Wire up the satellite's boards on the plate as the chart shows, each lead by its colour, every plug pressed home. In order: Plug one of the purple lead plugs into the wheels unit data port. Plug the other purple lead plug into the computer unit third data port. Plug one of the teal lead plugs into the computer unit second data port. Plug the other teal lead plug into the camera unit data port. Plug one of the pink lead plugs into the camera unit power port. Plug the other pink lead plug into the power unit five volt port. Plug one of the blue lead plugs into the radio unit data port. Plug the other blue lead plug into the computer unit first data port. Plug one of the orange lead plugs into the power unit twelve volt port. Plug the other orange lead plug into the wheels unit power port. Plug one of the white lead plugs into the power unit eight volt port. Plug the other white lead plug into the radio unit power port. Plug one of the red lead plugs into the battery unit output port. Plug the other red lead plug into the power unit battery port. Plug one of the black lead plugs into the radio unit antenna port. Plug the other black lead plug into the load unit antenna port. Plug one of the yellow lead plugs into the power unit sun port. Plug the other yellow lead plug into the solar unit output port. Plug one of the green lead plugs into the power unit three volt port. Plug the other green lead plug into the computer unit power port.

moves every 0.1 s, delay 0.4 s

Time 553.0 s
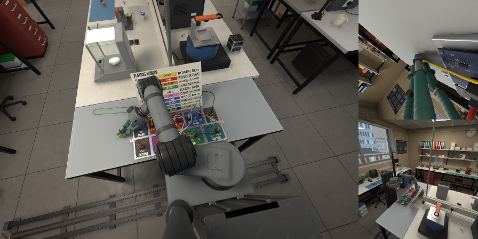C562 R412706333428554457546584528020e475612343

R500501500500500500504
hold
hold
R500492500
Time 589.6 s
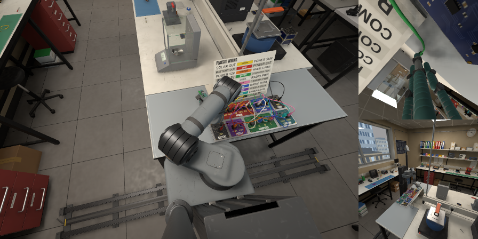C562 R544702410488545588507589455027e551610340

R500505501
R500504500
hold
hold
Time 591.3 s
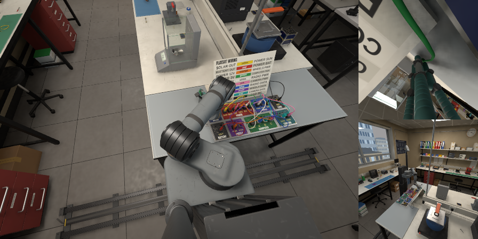C562 R544707417488545589506589455016e549616346

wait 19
R499493500
R499482500
R501469500
R501460500
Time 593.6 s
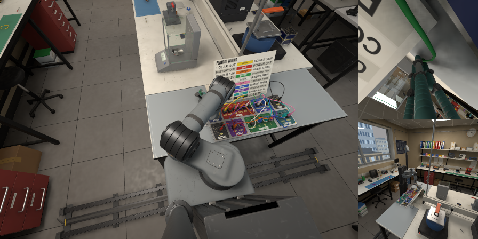C562 R544707417488545588506589455015e549615346

R500450500
R501442501
R501439500
R501438500
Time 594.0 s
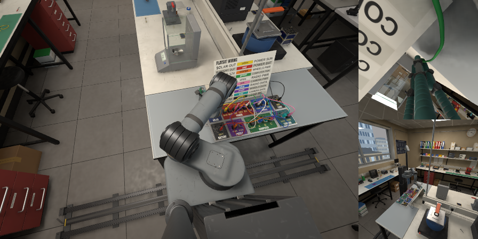C562 R544702417489546588506589454015e548608345

R502438500
R502439499
R503439498
R506441495500499500500
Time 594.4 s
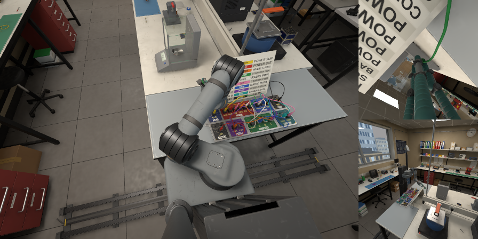C562 R544676417489546588506589454015e545585340

R516455484498498500500
R527473472496496500500
R538491464493495500500e518488480
R544503460490495499500
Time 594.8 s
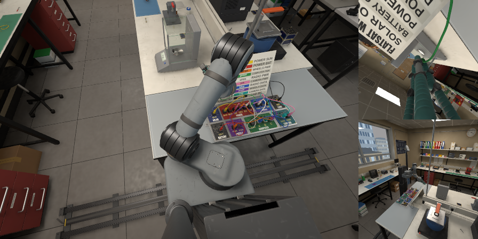C562 R545649416489546588506589454015e539562331

R546509458488495497500
R546510458485495496500
R547512457482494495500
R548514458479494493500
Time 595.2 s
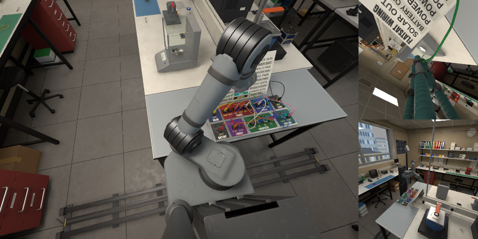C562 R555635405485552584509586449015e540550320

R547515461477494492500
R545515464476494490500
R541515468475495489500
R538515472476495488500
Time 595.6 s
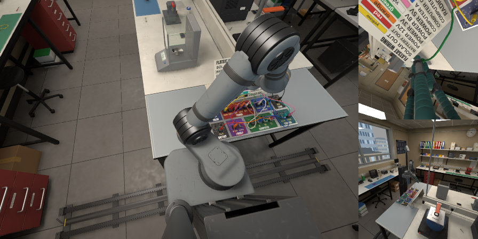C562 R572638389483566573517575436015e550547317

R535514475476495487500
R533514477476495486500
R532514479477495485500
R530514481477494485500
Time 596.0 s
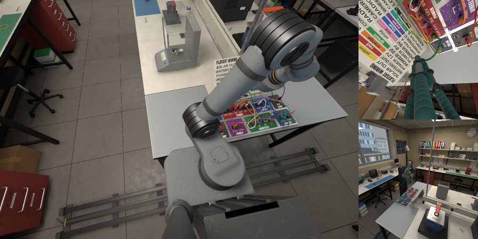C562 R593646372489590541533543416015e557547321

R528514483477494485500
R526516486478495485500
R522524489480496485500
R517534492482496486500
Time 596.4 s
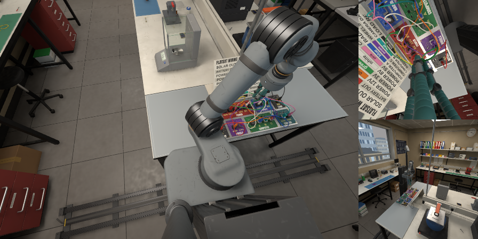C562 R606651363503599512543510410015e560550328

R511547496488497490500
R506556499494498494500
R502554499e508540514
R500546498499499499500
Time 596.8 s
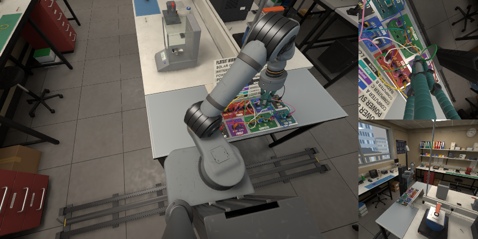C562 R618660355526594478547468418015e563557339

R500535499
R500526500
R500513500
R500504499
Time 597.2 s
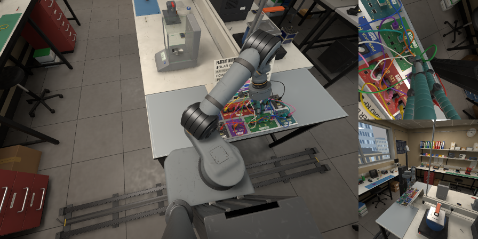C562 R621681354536588467545453424015e567575349

hold
hold
hold
R501499502498500502500
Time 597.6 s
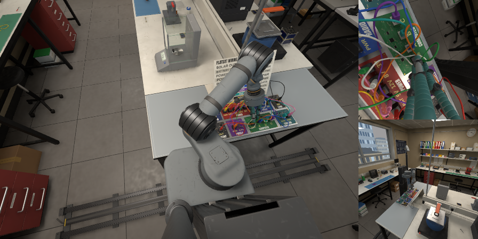C562 R622693354536587467545453425015e569583351

R500499504496500503500
R498500507497500502500
R495501508
R495502506
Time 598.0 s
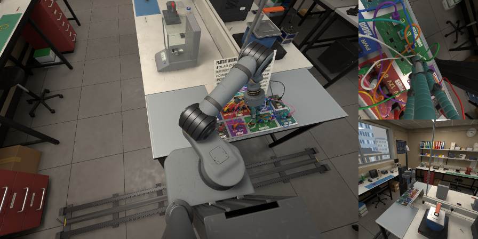C562 R622693354536587467546453424015e569583351

R497504503
R499505501
R500505500
R502503498
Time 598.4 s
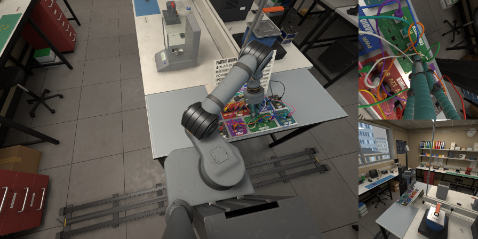C562 R620693356534587464547451426015e569584354

R504501495
R505500494
R504500495
R502499497
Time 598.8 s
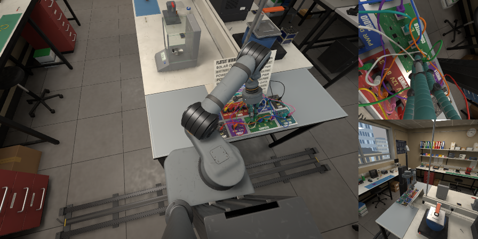C562 R620694357534587464547451426015e569586355

R501499499
R500499500
hold
hold
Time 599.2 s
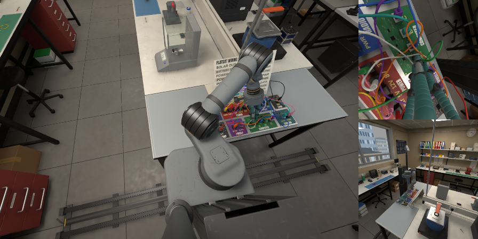C562 R621695355534587464547452426015e571586354

hold
R500499500500500501490
hold
R500502500
R500504500
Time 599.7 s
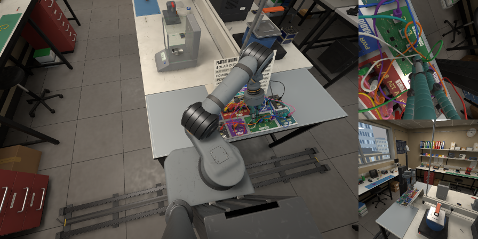C562 R622694355534587464547451426015e571585354

R500504500
R500504500
R500505500
R500506500
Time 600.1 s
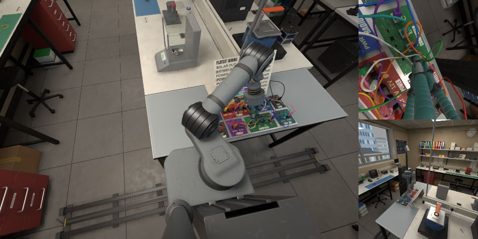C562 R622695355533587464547452426015e571585354

R499507500
R499508500
R499509500
R500510500
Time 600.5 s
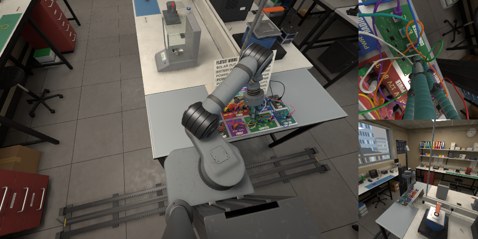C562 R622696355533587464547451426015e572586355

R500508500
hold
hold
hold
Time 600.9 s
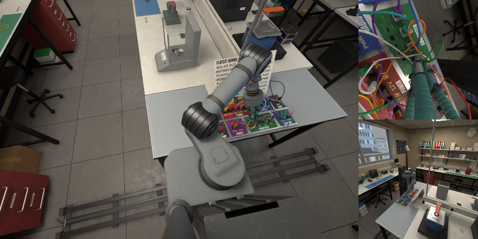C562 R622697355534587464547451426015e572588355

R500503500
R501500500
R501499500
hold
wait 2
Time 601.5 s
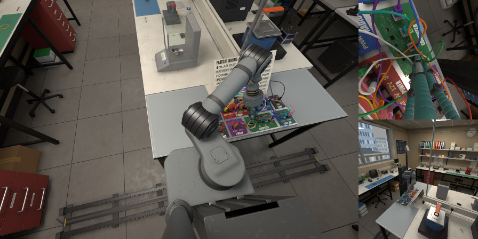C562 R622697355534587464547451426015e572588355

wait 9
R500499500500500500515
R500500500
hold
hold
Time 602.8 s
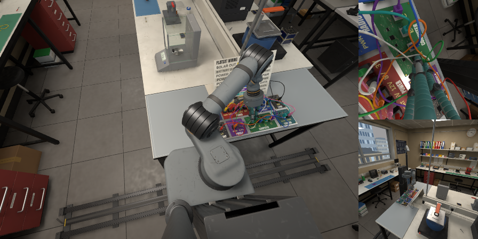C562 R622697355533588464547452426014e572587355

hold
hold
R500499500
R499497501
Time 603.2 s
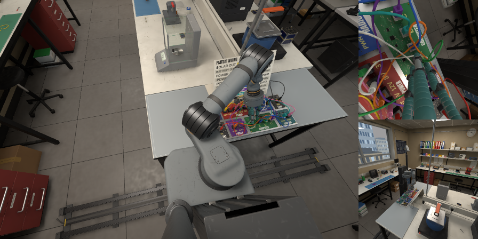C562 R622697355533588464547452426029e572587355

R497492503
R494487508
R491482512
R488478514
R489472513
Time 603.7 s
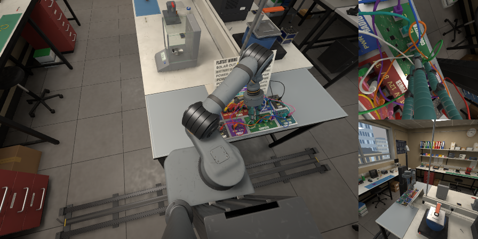C562 R621696355533588464547452426030e572587355

R494464508
R497455504
R498445502500501501500
R493443502503504503500
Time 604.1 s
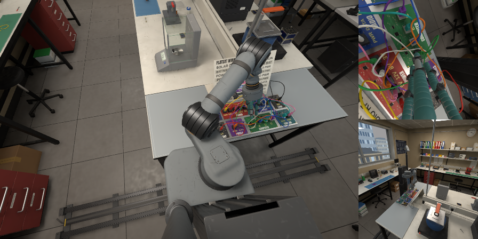C562 R617688360533588465548452426030e568582356

R486449502507509506500
R478463501511513509500
R470481501515516511500
R465494501518517511500
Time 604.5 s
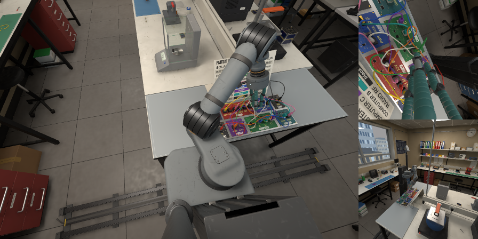C562 R615666362532588466547454425030e562569352

R462499502519517510500
R464500502518517509500
R468499502517515507500
R473499501514512504500
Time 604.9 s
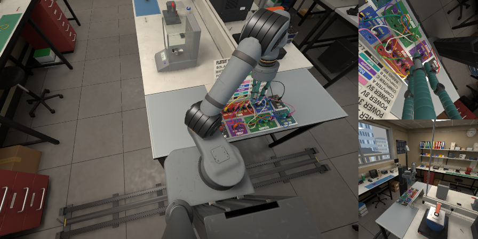C562 R604653363514597479536475410030e559556342

R479498500510509503500
R486498500506505502500
R494499501503502501500
R499500501
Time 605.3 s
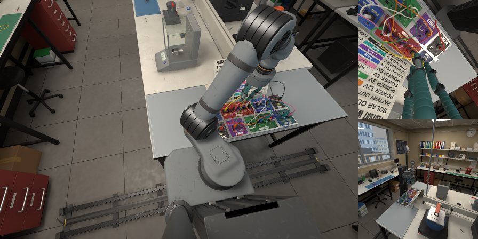C562 R589653364501600504516504401030e552549330

hold
hold
hold
hold
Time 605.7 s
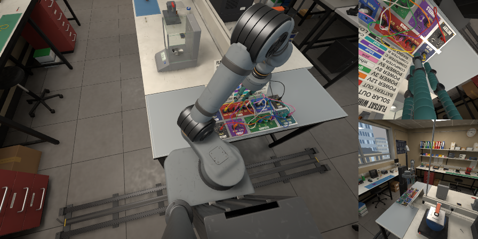C562 R584652364499599512509512401030e547546325

hold
hold
hold
hold
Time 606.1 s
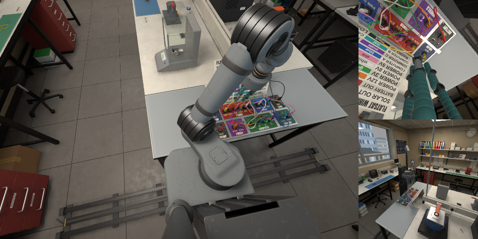C562 R584652364499599512509512401030e547546325

hold
hold
hold
hold
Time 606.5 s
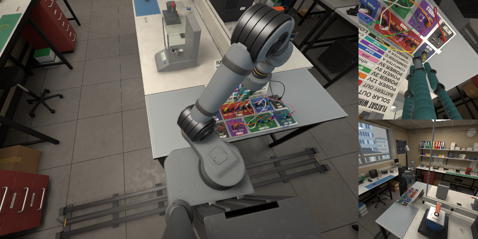C562 R584652364499599512509512401030e547546325

done
